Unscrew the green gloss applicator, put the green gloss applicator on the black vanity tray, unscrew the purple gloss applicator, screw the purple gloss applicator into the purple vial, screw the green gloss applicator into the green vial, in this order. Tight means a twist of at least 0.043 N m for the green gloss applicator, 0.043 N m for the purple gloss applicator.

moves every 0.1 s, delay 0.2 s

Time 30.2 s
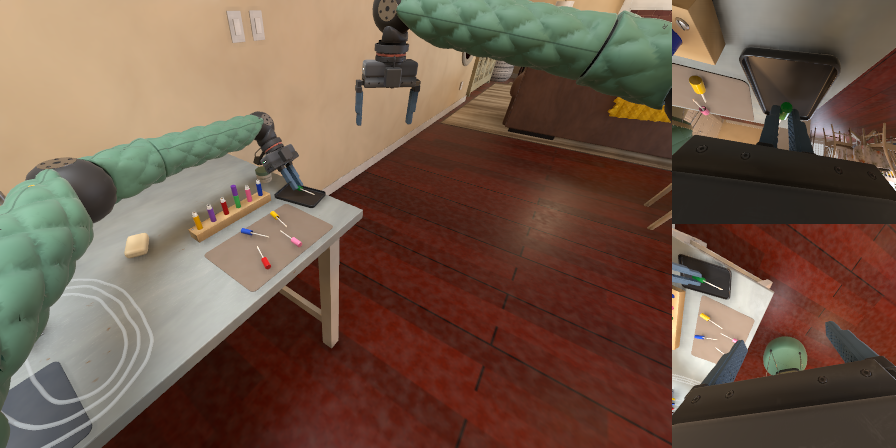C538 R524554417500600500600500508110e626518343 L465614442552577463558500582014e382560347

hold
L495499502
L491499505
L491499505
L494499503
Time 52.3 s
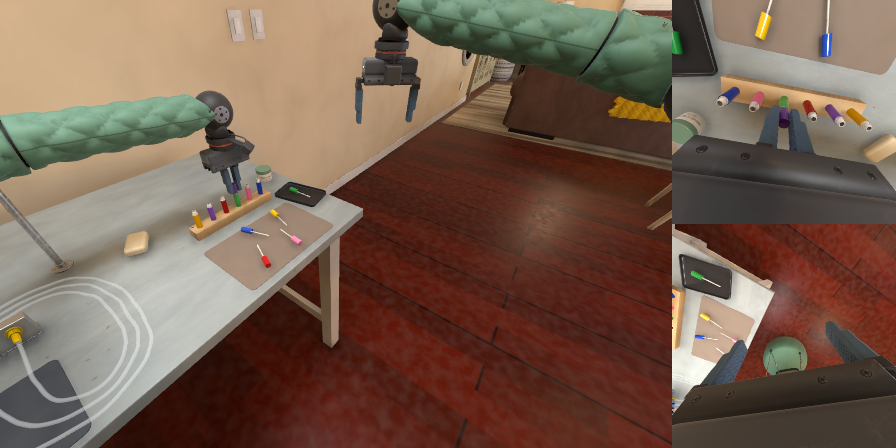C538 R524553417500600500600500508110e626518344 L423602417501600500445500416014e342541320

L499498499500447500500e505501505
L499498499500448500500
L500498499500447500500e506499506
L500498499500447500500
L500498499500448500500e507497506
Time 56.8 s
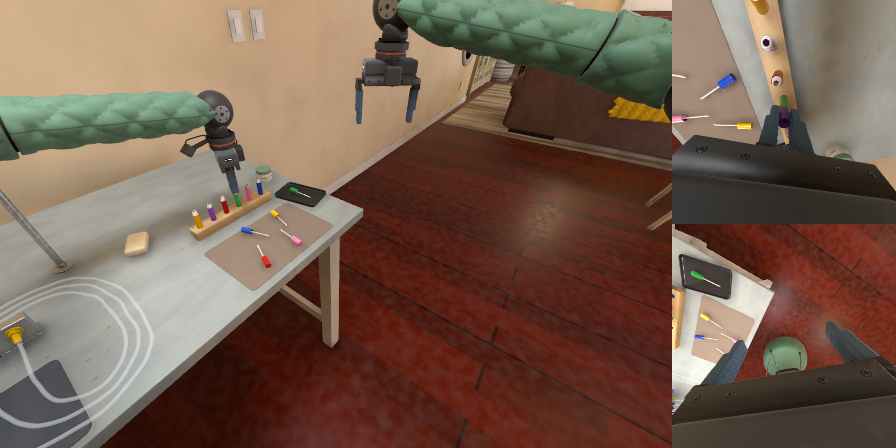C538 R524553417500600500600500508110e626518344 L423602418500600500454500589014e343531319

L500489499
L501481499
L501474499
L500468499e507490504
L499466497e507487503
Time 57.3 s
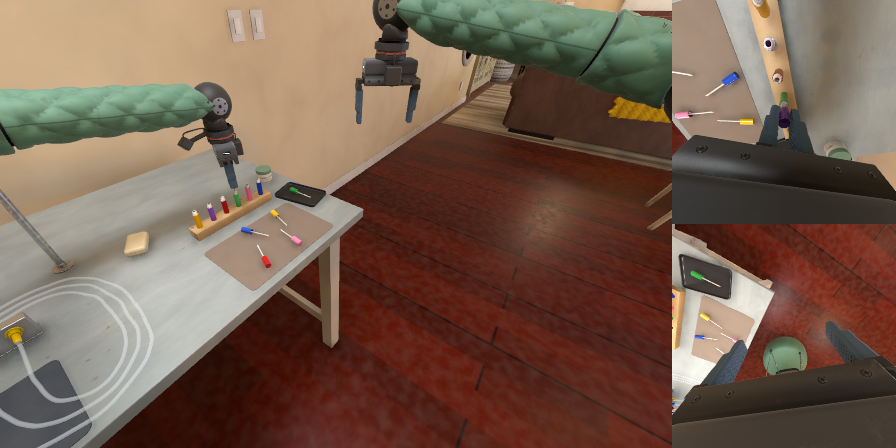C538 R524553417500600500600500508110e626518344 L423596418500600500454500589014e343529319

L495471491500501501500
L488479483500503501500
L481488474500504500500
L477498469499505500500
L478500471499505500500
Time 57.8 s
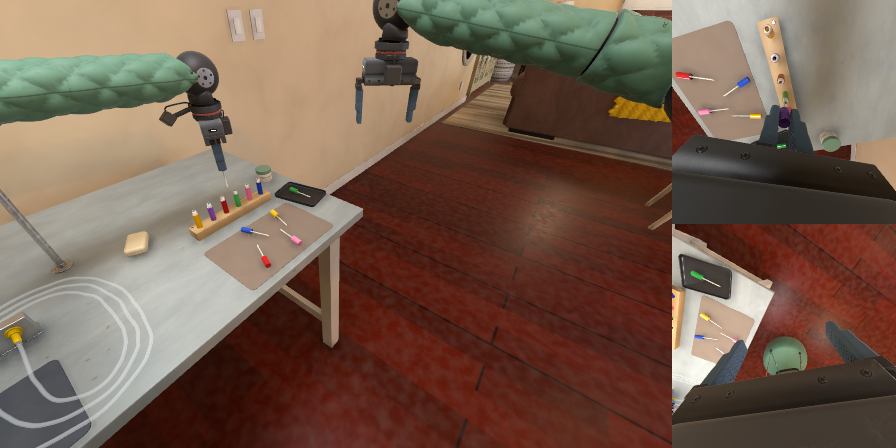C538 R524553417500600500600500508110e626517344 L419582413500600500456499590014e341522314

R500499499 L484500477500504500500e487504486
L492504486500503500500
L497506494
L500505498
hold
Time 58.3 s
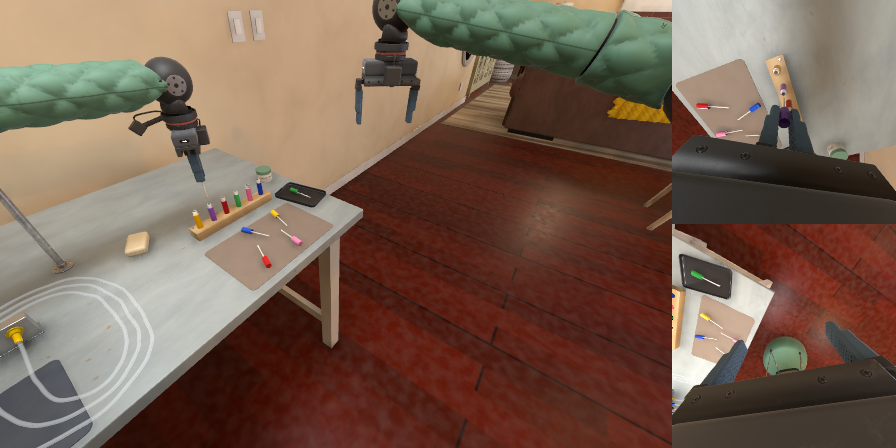C538 R524553417500600500600500508110e626518345 L411584401500600500463500593014e331524303

hold
hold
hold
L501498499
L502498500
hold
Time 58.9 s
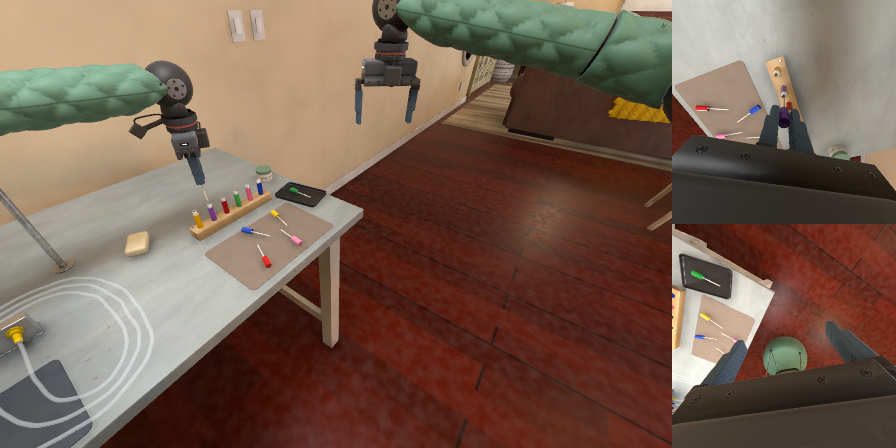C538 R524553417500600500600500508110e626518344 L411585401500600500463500593014e330525303

L502499499
hold
hold
hold
L500500499500500501500
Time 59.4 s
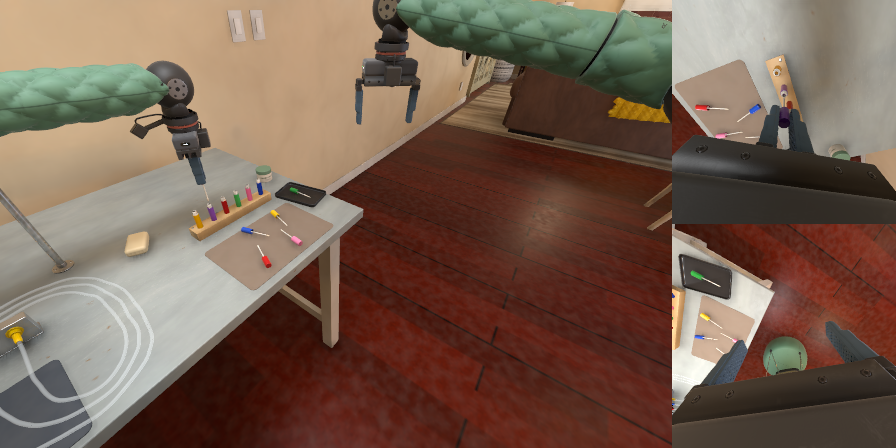C538 R524553417500600500600500508110e626518344 L411585401500600500463500593014e330525303

L500503499499500502500
L501504499
L501505499
L501508499
L501511499
L501514499
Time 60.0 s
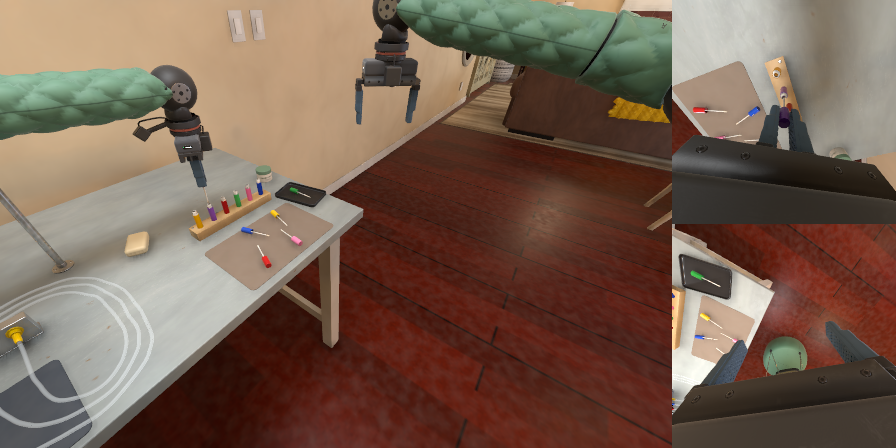C538 R524553417500600500600500508110e626518344 L411587401498600499463500593014e331526304

L500516499
L500516499
L501514499
L501510499
L501506499
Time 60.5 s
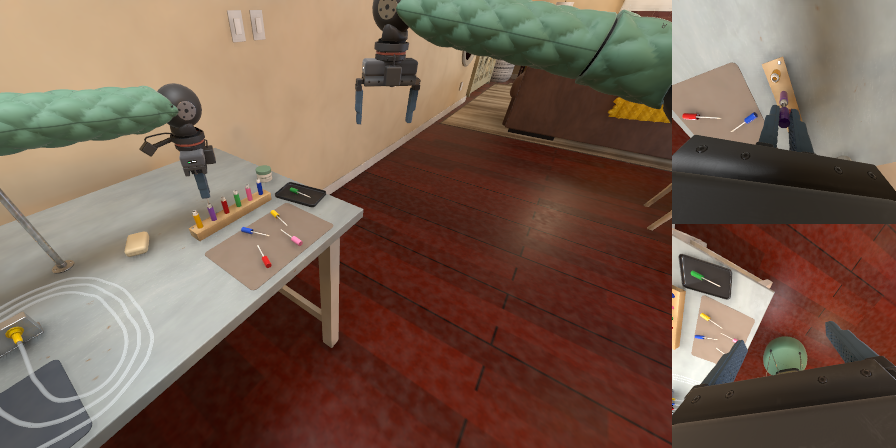C538 R524553417500600500600500508110e626518344 L411596401498600499463501593014e330530305

L501504499
L501502500
L500500499
hold
L500499498
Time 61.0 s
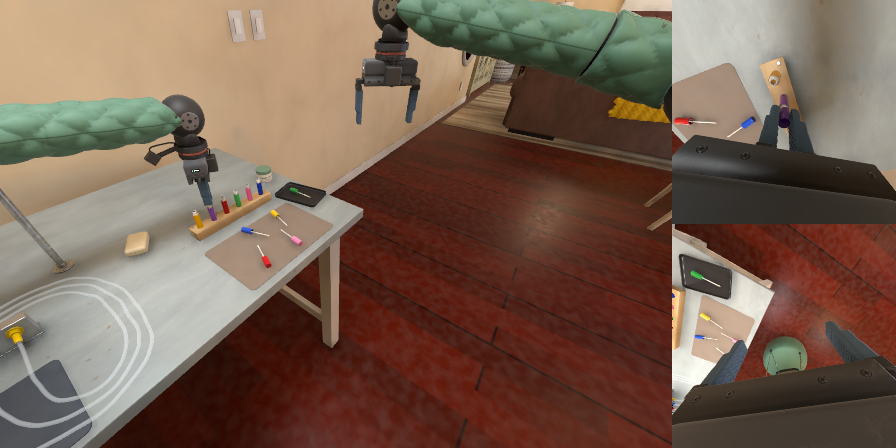C538 R524553417500600500600500508110e626518344 L411601401498600499463500593014e330532305

L502499498
hold
L502499500
hold
L501499500
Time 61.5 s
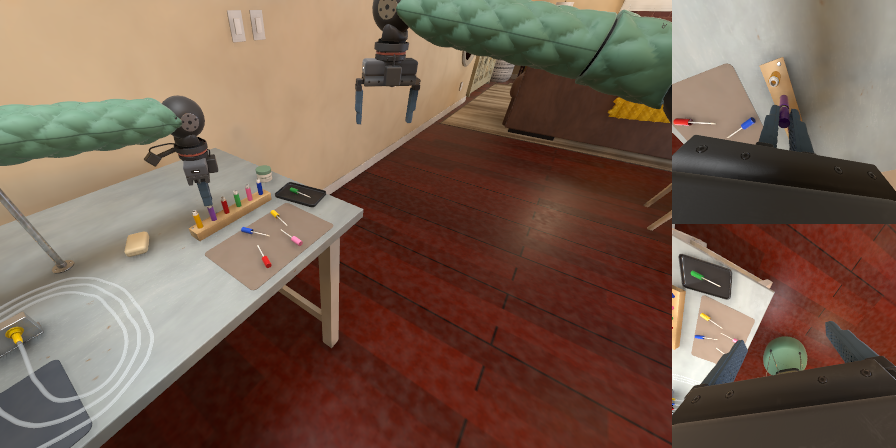C538 R524553417500600500600500508110e626518344 L411601401498600499463500593014e330532305

L500500500
L500500499
L501500499
L501500499
hold
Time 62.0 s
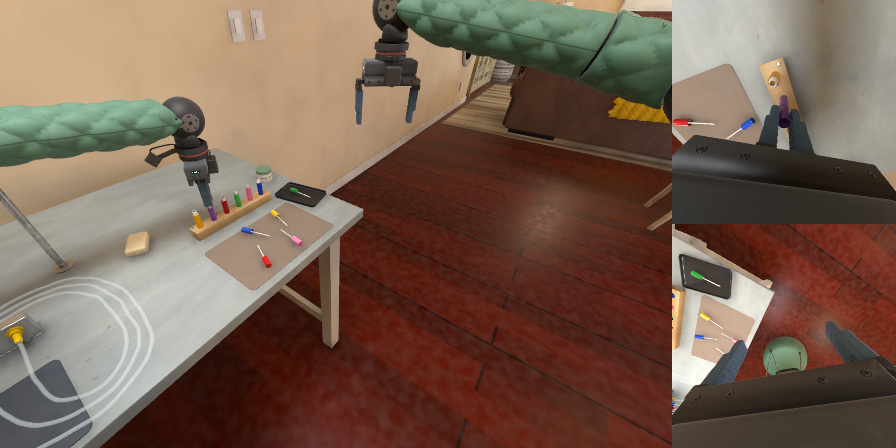C538 R524553417500600500600500508110e626518344 L411601401498600499463500593014e330532305

hold
L501498499500522500500
L501499499500544500500e503506505
L501499499500551500500
L501499499500552500500e503506505
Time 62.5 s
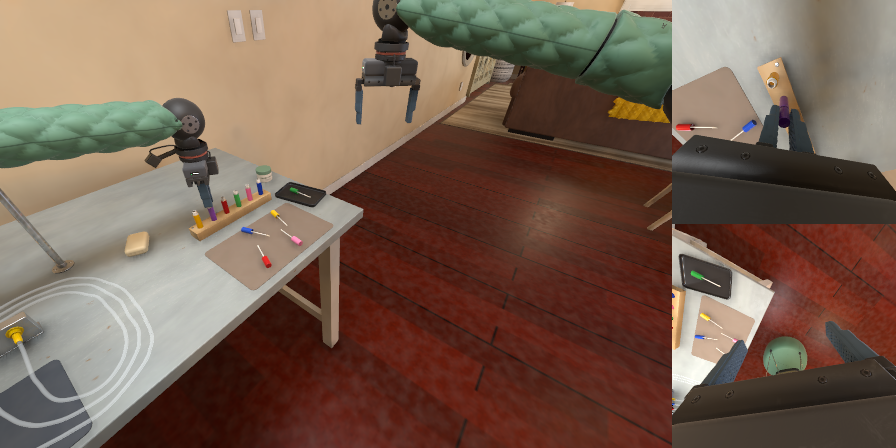C538 R524553417500600500600500508110e626518344 L411602401498600499477500597014e330533305

L501499499500552500500
L501499499500552500500e502506504
L501499499500552500500
L501499499500551500500e502506504
L501499499500551500500
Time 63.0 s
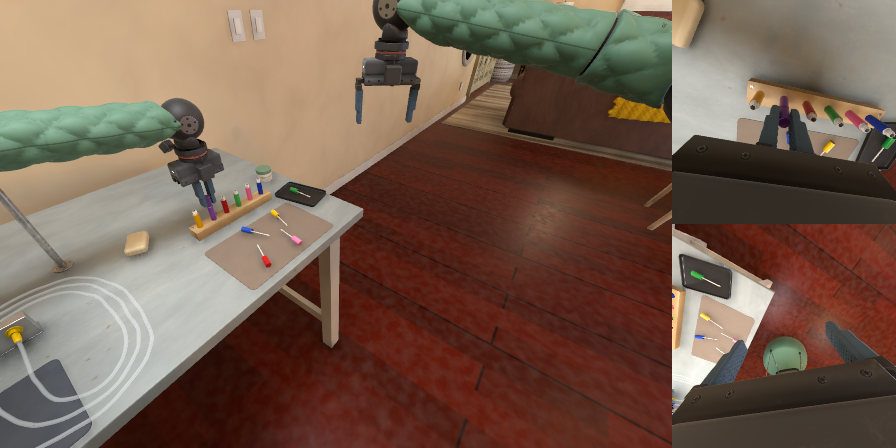C538 R524553417500600500600500508110e626518344 L411602401498600501568500573014e329535304

L501499499500552500500e502506504
L501499499500552500500
L501499499500552500500e503505505
L501499499500551500500
L501499499500552500500e503506505
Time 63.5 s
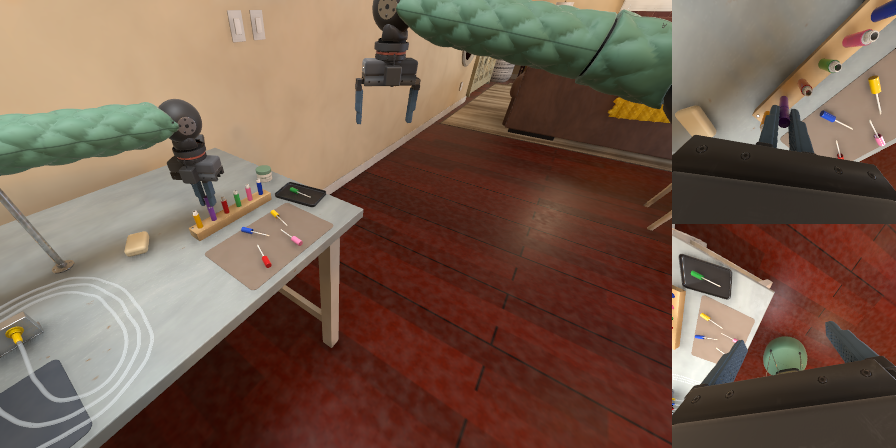C538 R524553417500600500600500508110e626518344 L411602401500600502598500482014e328537304

L501499499500553500500
L501499499500552500500e504505506
L501499499500552500500
L501499499500552500500e504504506
L501499499500551500500
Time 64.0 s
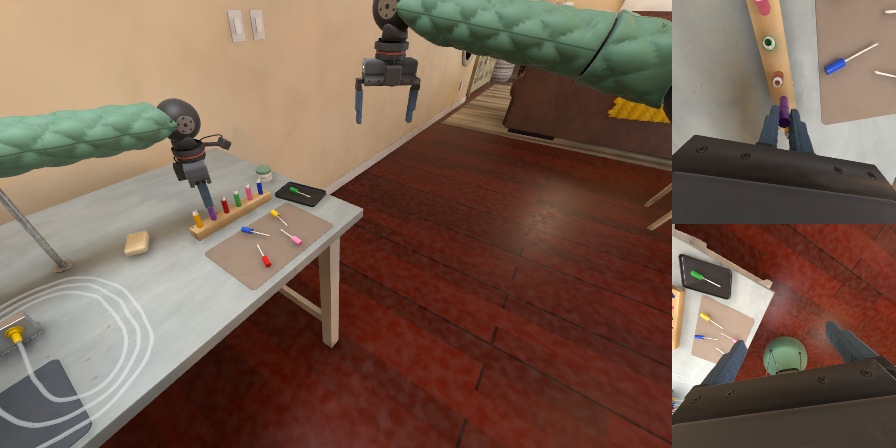C538 R524553417500600500600500508110e626518344 L411602401502600501539500408014e328539304

L501499499500551500500
L501499499500551500500e504505506
L501499499500552500500
L501499499500553500500e505503507
L501499499500553500500
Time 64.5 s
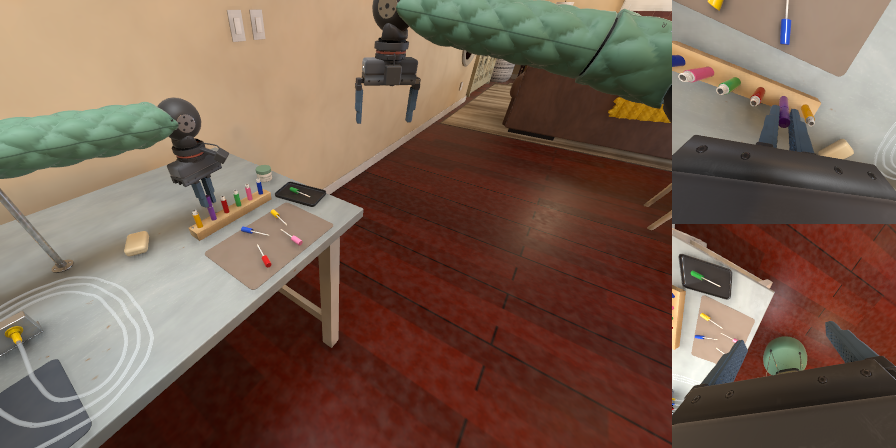C538 R524553417500600500600500508110e626517344 L411602401502600499445500417014e328540304

L501499499500551500500
L501499499500552500500e505504507
L501499499500552500500
L501499499500549500510
L501499499500530500508e505504507
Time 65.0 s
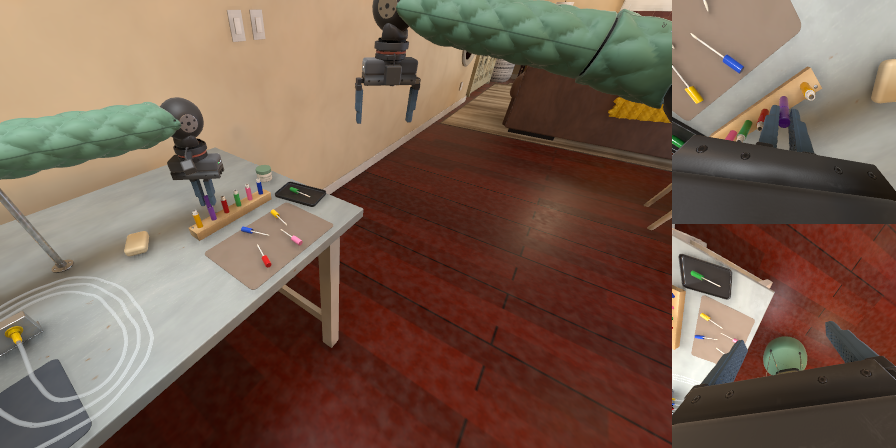C538 R524553417500600500600500508110e626518344 L411602401500600498400500501014e329541305

hold
hold
L500499499500496500500
L500498499500477500500
L501498499500457500500e503502504
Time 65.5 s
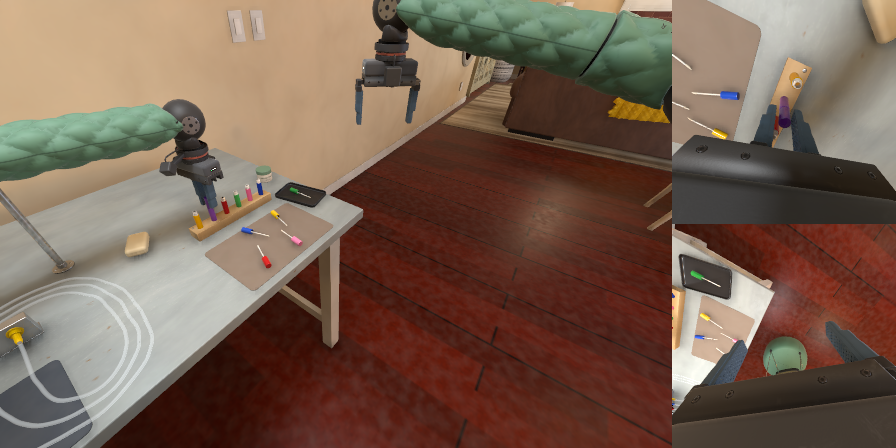C538 R524553417500600500600500508110e626518344 L411603401499600498411500546022e329542306

L501498499501449500500
L501498499501448500500e504499505
L501498499500447500500
L501498499500448500500e504499505
L500499499500448500500
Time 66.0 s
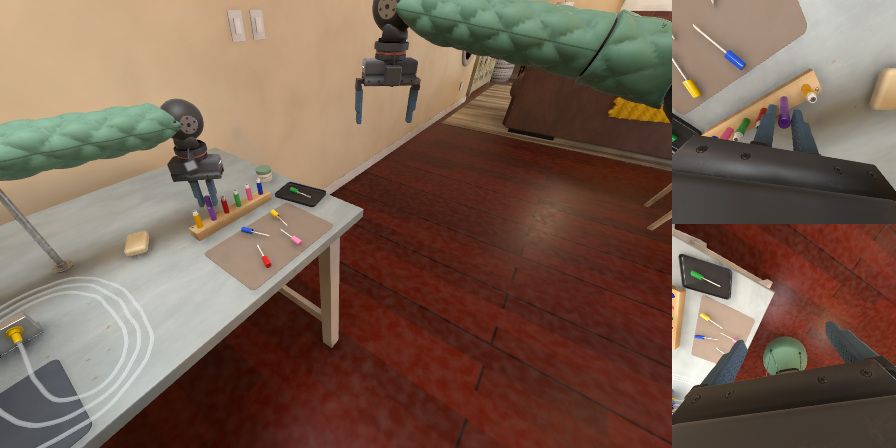C538 R524553417500600500600500508110e626518344 L411603401501600498403500474022e329542305

L500498500500448500500e504500505
L501498499500447500500
L502497499500447501500e504499505
L501498499500447501500
L501498499500447500500e504499505
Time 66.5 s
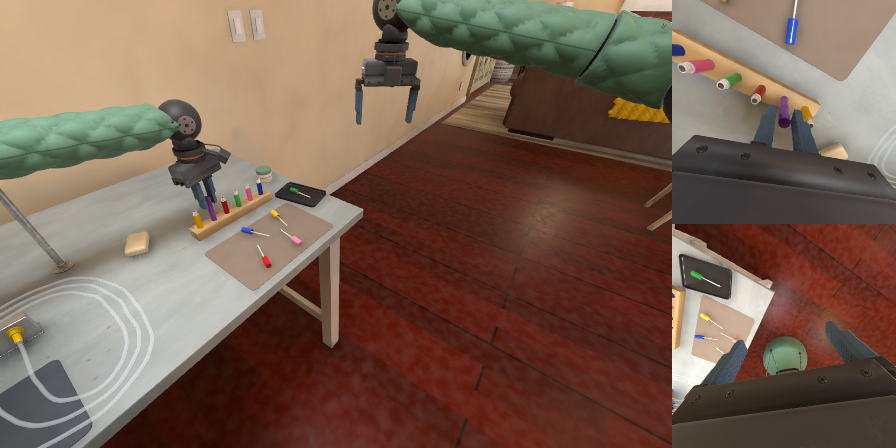C538 R524553417500600500600500508110e626518344 L411603401502600499470500405022e328540304

L501499499500448500500
L501498499500448500500e505498506
L501498499500448500500
L501497499500448500500
L501499499500448500500e505498506
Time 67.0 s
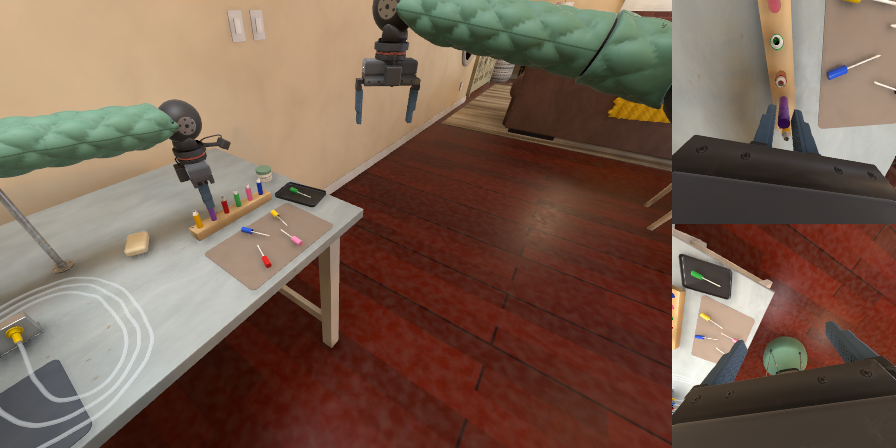C538 R524553417500600500600500508110e626518344 L411603401501600501565500424022e328538304

L500499499500448500500
L501498499500448500500
L501498499499447500500e506500508
L501498499499448500500
L500497499500447500500e505497506
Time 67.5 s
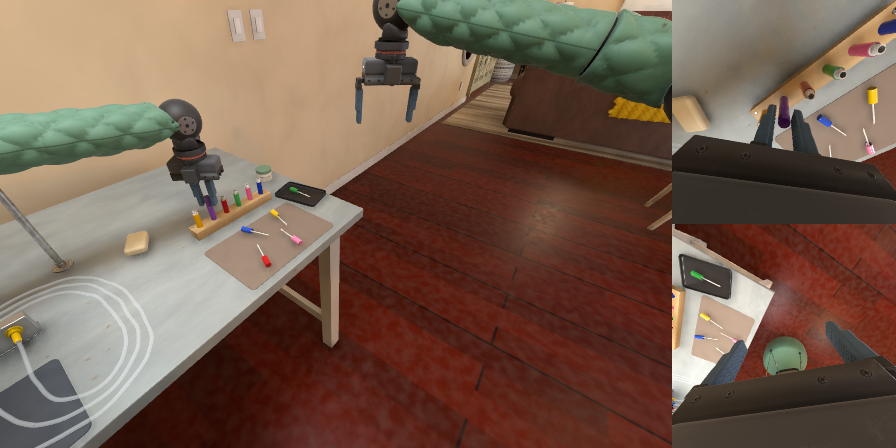C538 R524553417500600500600500508110e626517344 L411602401500600501599500515022e329537304

L500498499500447500500
L501498499500448500500e505498506
L501499499500448500500
L501498499500447500500e505499506
L501498499500447500500
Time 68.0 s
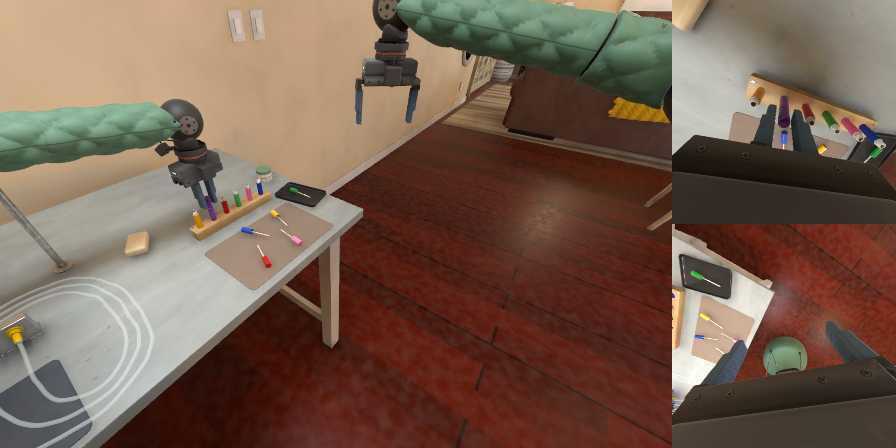C538 R524553417500600500600500508110e626518344 L411602401500600500540500591022e329535305

L501498499500451500500e505499506
L501498499500469500500
L500498499500489500500
hold
hold
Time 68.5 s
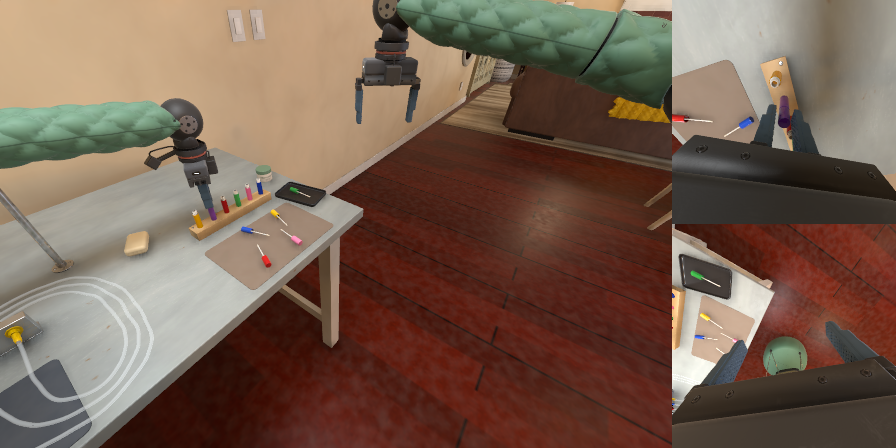C538 R524553417500600500600500508110e626518344 L411602401500600499457501590022e330533305

L501498499
hold
L501498499501500501486
hold
L501498499500501500500
hold
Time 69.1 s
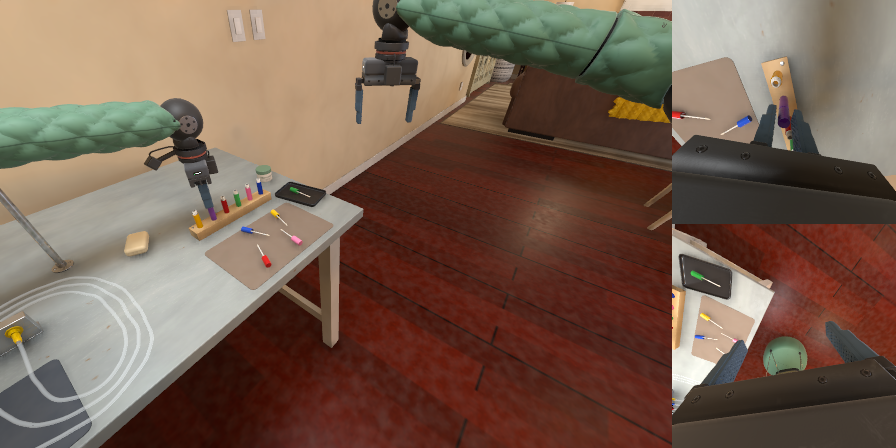C538 R524553417500600500600500508110e626518344 L411602401499600500455500589022e330533304

hold
hold
L501498499500512500500
L501498499500533500504e504504506
L501498499500548500500
L501498499500551500500e504507507
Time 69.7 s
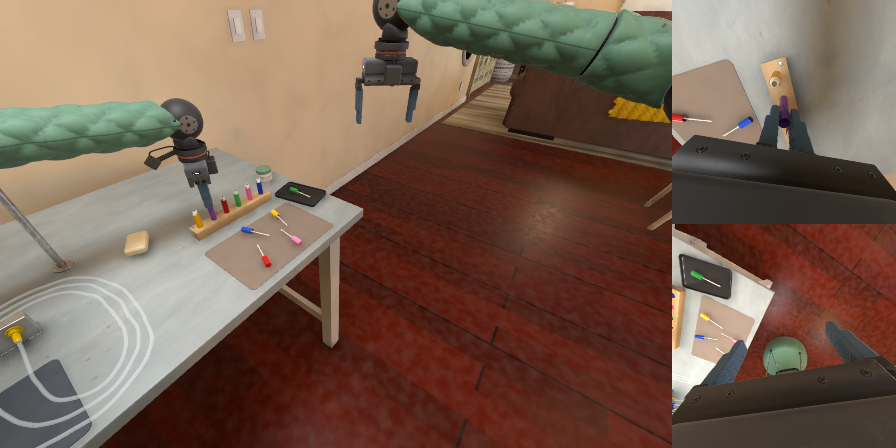C538 R524553417500600500600500508110e626518344 L411602401499600500462500593014e330533304

L501498499500551500500
L501498499500552500500e504505506
L501498499500553500500
L501498499500553500500e504505506
L501498499499552500500
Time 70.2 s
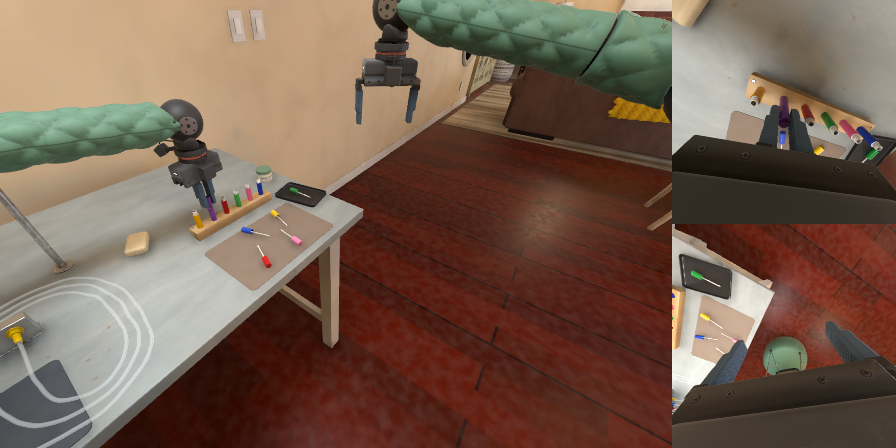C538 R524553417500600500600500508110e626518344 L411602401500600501555500584014e329535304

L501498499500553500500
L501498499500552500500e504504506
L501498499500552500500
L501498499500553500500
L501498499500553500500e504505506
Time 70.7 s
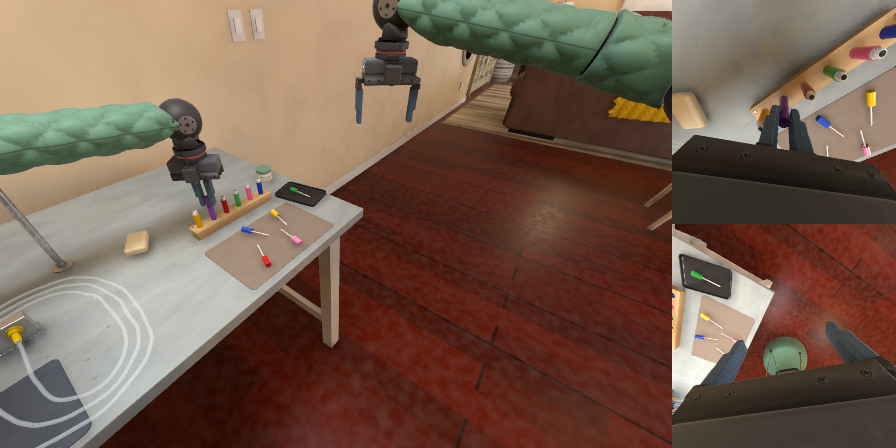C538 R524553417500600500600500508110e626518344 L411602401500600500600500498014e329537304

L501498499500552500500
L501498499500552500500e504504506
L501498499500552500500
L501498499501553500500e504505506
L501498499501553500500
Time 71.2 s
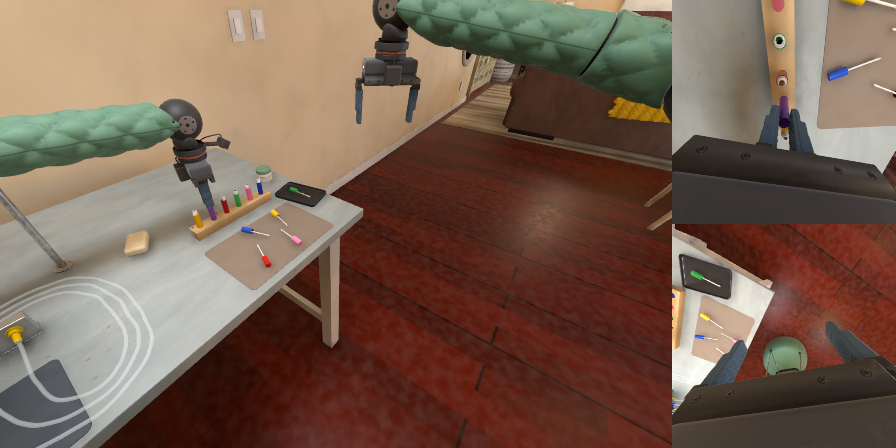C538 R524553417500600500600500508110e626518344 L411602401501600500552500414014e329538304

L501498499500553500500e504505506
L501498499500552500500
L501498499501553500500e505504507
L501498499500552500500
L501498499500552500500
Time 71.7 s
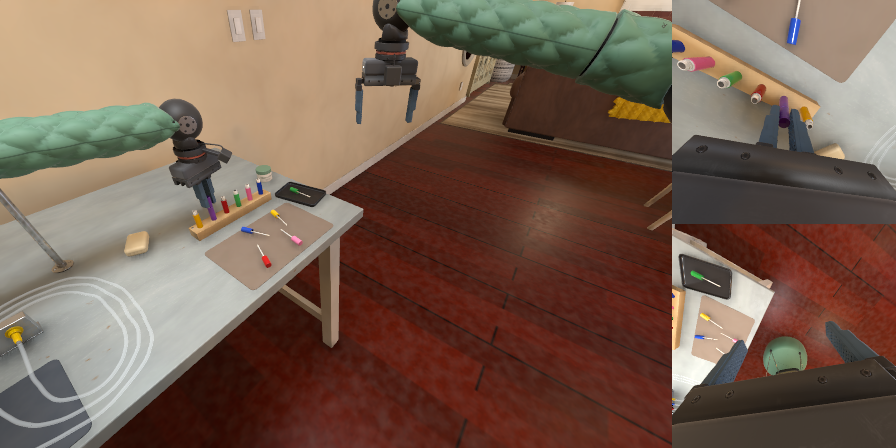C538 R524553417500600500600500508110e626518344 L411602401501600500454500411014e328540304

L501498499500553500500e505504507
L501498499500552500500
L501498499500553500500e505504507
L501498499500552500500
L501498499500540500510
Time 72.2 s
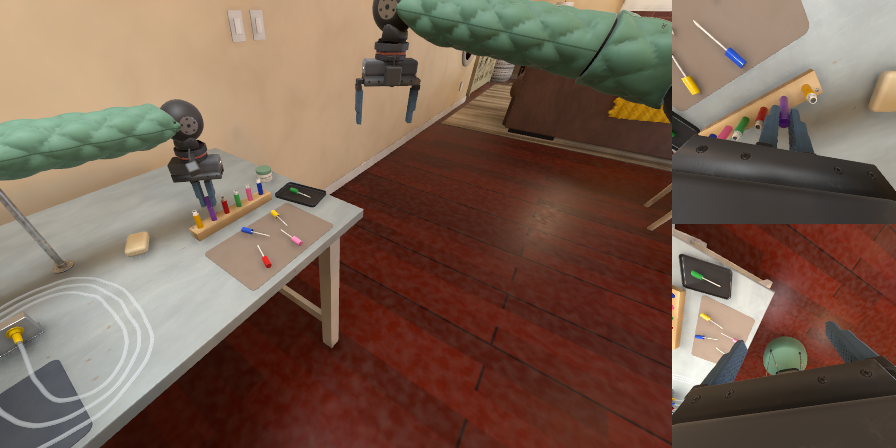C538 R524553417500600500600500508110e626518344 L411603401500600499400500491014e329542305

L501498499500519499508
hold
L501498499500500500500
L501499499500488501500e505498506
L501499499500467500500
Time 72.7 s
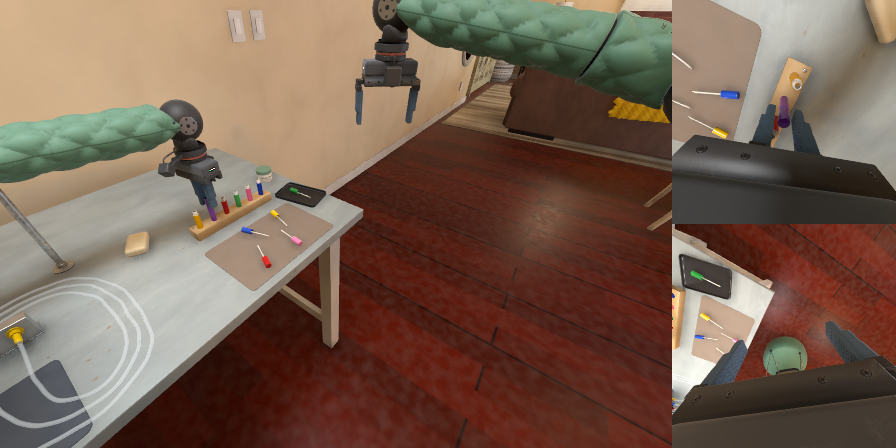C538 R524553417500600500600500508110e626518344 L411603401500600499411501546023e328543305

L501498499500452500500e504500505
L500498499500447500500
L501498499500448500500e504499505
L501498499500448501500
L501498500500447501500
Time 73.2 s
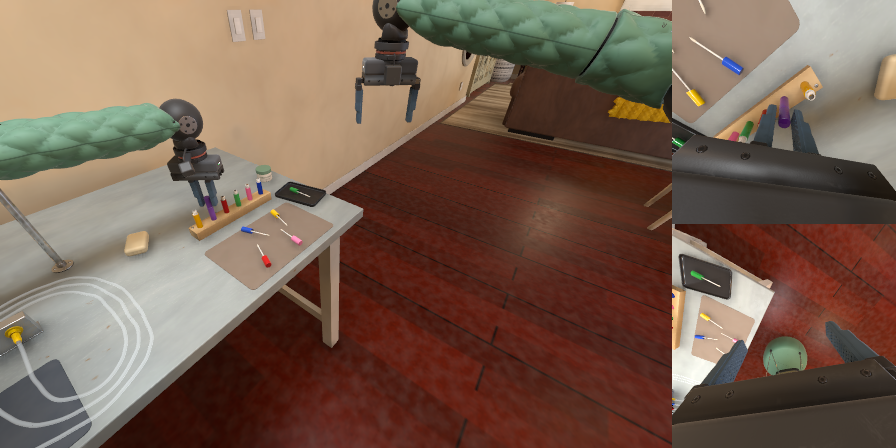C538 R524553417500600500600500508110e626518344 L411602401501600499401501485022e328541305

L501498499500447500500e504499505
L500498499500448500500
L501498499500449500500
L501499499500461500500e504500505
L501498499500481500500
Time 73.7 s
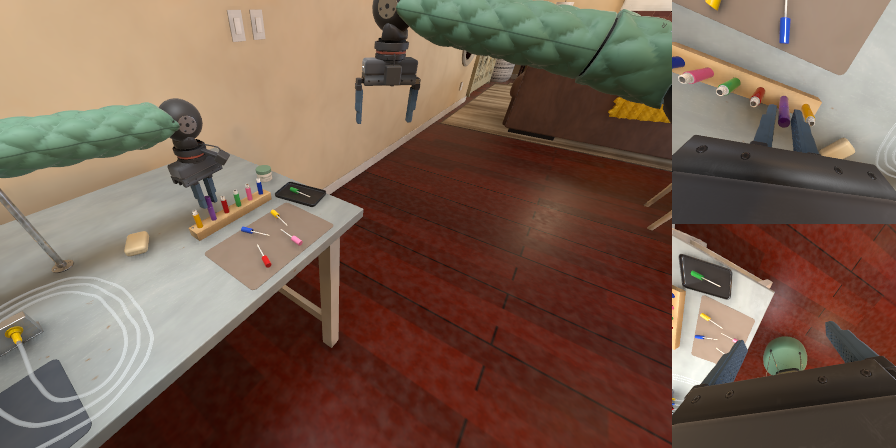C538 R524553417500600500600500508110e626518344 L411602401501600500461500408022e328540304

L501498499
hold
L501498499500500500485
hold
hold
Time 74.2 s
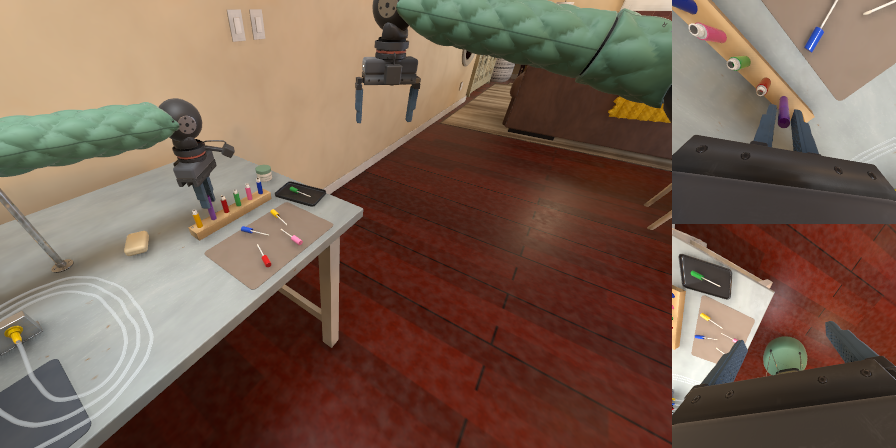C538 R524553417500600500600500508110e626517344 L411602401501600500495500400022e328539304

hold
L501498499500512500500
L501498499501532500500
L501498499501545500500e503505505
L501498499500549500500
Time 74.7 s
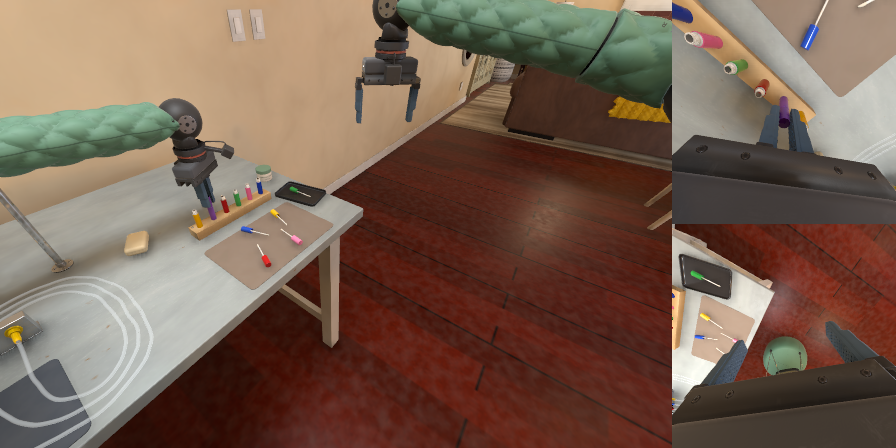C538 R524553417500600500600500508110e626517344 L411602401501600500481500402014e329539304

L501498499500550500500e504504506
L501498499501551500500
L501498499501548500500e505504507
L501498499500545500500
L501498499500540500500
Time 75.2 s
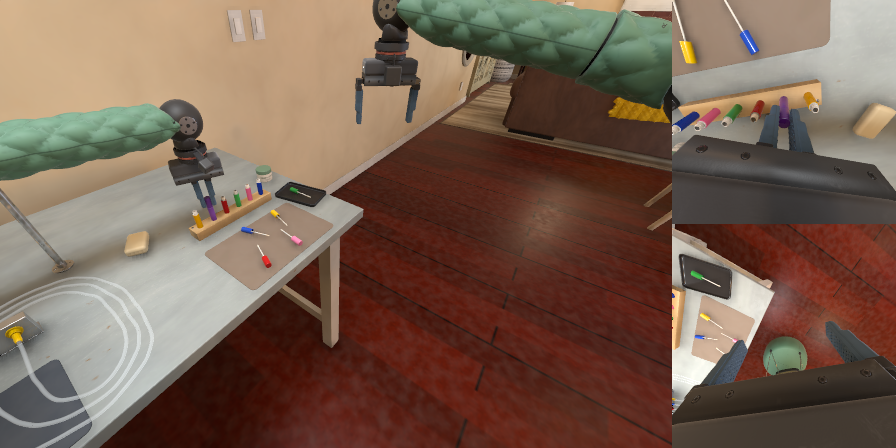C538 R524553417500600500600500508110e626518344 L411603401500600499409500459014e328541305

L501498499501535500500e503503504
L501498499501531499500
L501498499500526500500
L501498500500521500500
L501498500500517500500
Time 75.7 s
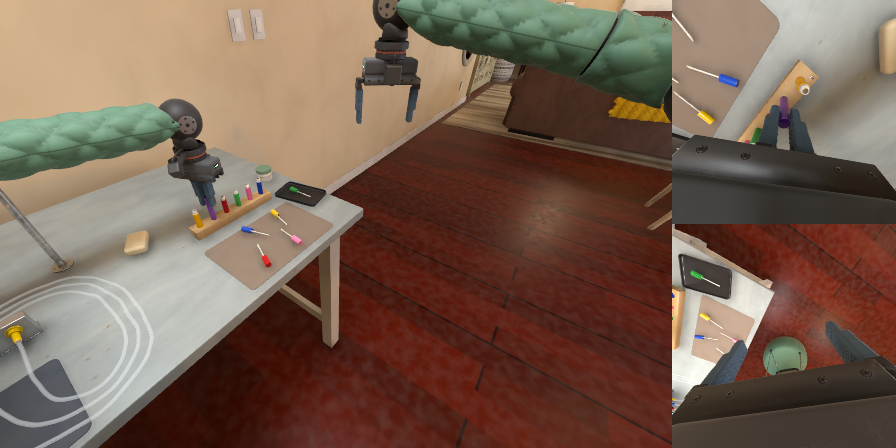C538 R524553417500600500600500508110e626518344 L411602401500600500403500525015e328541304

L501498499500511500500
L501498499500505500500
hold
hold
hold
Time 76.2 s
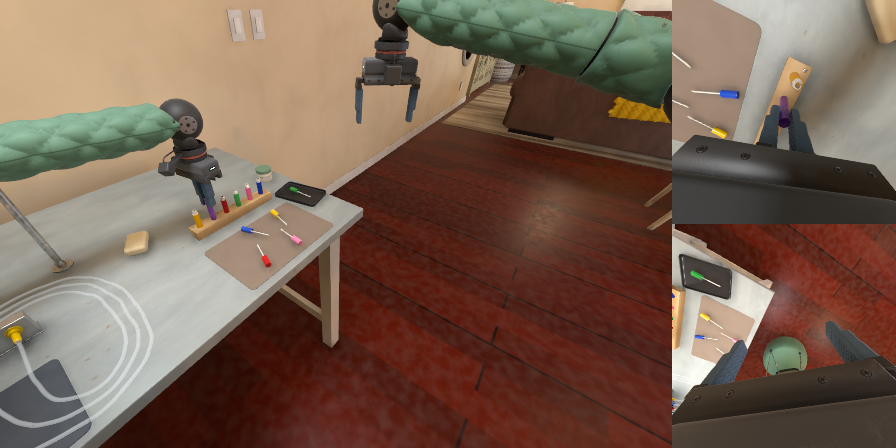C538 R524553417500600500600500508110e626518344 L411602401500600500411500545014e328542305

L501498499500501500514
hold
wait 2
L501499499500496500500e504498505
L501499499500478500500
L501498499500459500500
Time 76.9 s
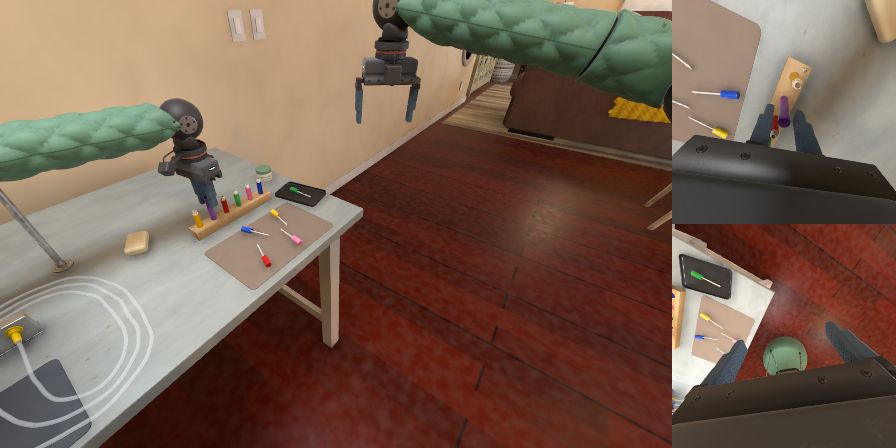C538 R524553417500600500600500508110e626518344 L411602401500600499411500546028e328542305

L500498499500451500500e503501504
L500498499500449500500
L501498499500449501500e505498506
L501498499500448501500
L501498499500449500500
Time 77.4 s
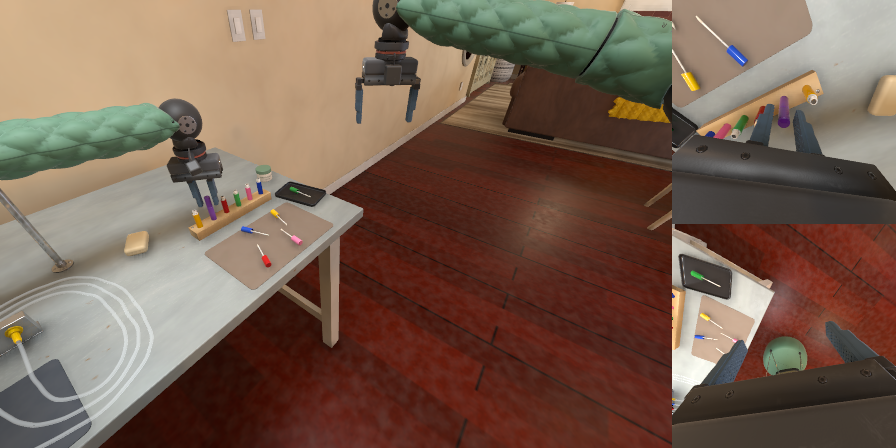C538 R524553417500600500600500508110e626517344 L411602401501600500405501467028e328541304

L501499499500450500500e504501506
L501498499500450500500
L501497499500450500500e504498505
L500499499500449500500
L501498500500448500500e505499506
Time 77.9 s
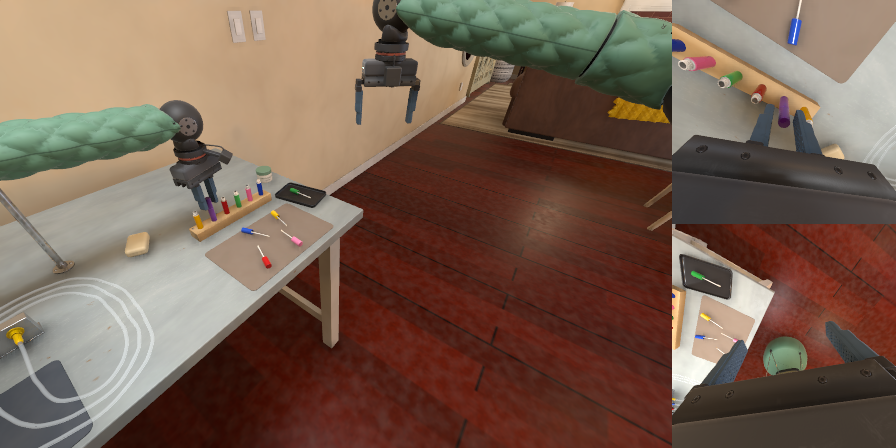C538 R524554417500600500600500508110e626518344 L411603401501600500473500404028e328541304

L501499499500449500500
L501498499500449500500e505498506
L501498499500449500500
L501497499500450500500
L500499499500450500500e505499506
